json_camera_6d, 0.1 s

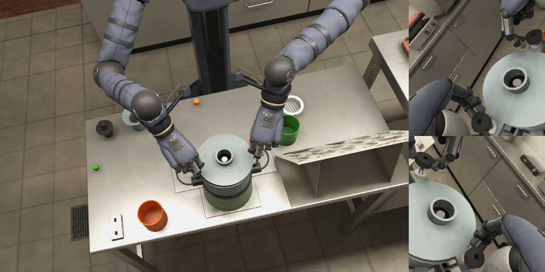R -41 72 1002, 10 46 88, 65 64 -41, 35, tips 15 22 124, 24 72 125, 7 72 125, -10 40 66, -22 39 60. L 149 23 985, 10 46 88, 32 -85 41, 25, tips 15 -26 124, 24 -67 125, 6 -65 125, -10 -43 56, -22 -41 51. Base. Camera 1178, -9 -47 -88
{"right": {"position": [-0.041, 0.072, 1.002], "rotation": [0.754, -0.614, 0.233, 0.648, 0.640, -0.412], "gripper": 0.035, "thumb": [0.015, 0.022, 0.124], "index": [0.024, 0.072, 0.125], "middle": [0.007, 0.072, 0.125], "ring": [-0.010, 0.040, 0.066], "little": [-0.022, 0.039, 0.060]}, "left": {"position": [0.149, 0.023, 0.985], "rotation": [-0.942, -0.245, 0.230, 0.322, -0.853, 0.411], "gripper": 0.025, "thumb": [0.015, -0.026, 0.124], "index": [0.024, -0.067, 0.125], "middle": [0.006, -0.065, 0.125], "ring": [-0.010, -0.043, 0.056], "little": [-0.022, -0.041, 0.051]}, "base": [0.000, 0.000, 0.000]}

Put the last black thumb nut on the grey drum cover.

{"right": {"position": [-0.041, 0.072, 1.002], "rotation": [0.754, -0.614, 0.233, 0.648, 0.640, -0.412], "gripper": 0.036, "thumb": [0.015, 0.022, 0.124], "index": [0.024, 0.072, 0.125], "middle": [0.007, 0.071, 0.125], "ring": [-0.010, 0.040, 0.066], "little": [-0.021, 0.039, 0.059]}, "left": {"position": [0.149, 0.024, 0.985], "rotation": [-0.942, -0.244, 0.231, 0.323, -0.852, 0.412], "gripper": 0.010, "thumb": [0.015, -0.039, 0.121], "index": [0.023, -0.061, 0.124], "middle": [0.006, -0.059, 0.123], "ring": [-0.011, -0.043, 0.056], "little": [-0.021, -0.041, 0.051]}, "base": [0.000, 0.000, 0.000]}
